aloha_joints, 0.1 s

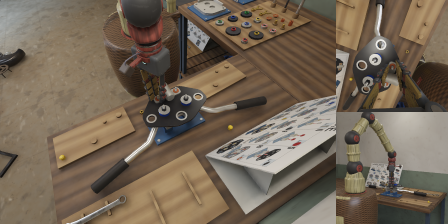R joints 13 -5 37 111 0 37 -129, 439 -91 984, 0 0 -100, -90 -44 0, 26. Torso joints 245. Camera 807 -197 1422, -54 20 -82, 43 90 -7
[0.222, -0.083, 0.639, 1.939, 0.003, 0.647, -2.246, 0.20, 0.245]

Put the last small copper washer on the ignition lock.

[0.233, -0.119, 0.609, 1.948, 0.002, 0.703, -2.238, 0.20, 0.245]
